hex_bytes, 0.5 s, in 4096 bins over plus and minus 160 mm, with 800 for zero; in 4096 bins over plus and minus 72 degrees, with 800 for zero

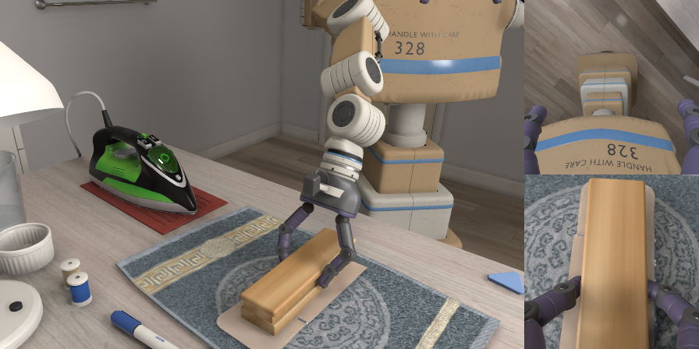R 67 397 531, -32 86 -39, -78 0 63, 49, tips 0 -32 145, 0 33 146. L 396 30 926, 0 100 0, -100 0 -9, 126, tips 0 75 146, 0 -74 147. Camera 1184, 0 41 91, 100 0 0

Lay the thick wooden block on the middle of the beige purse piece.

7FF80180480080080062F80074C8108008AE80F80B805803800800800000800800800800800800
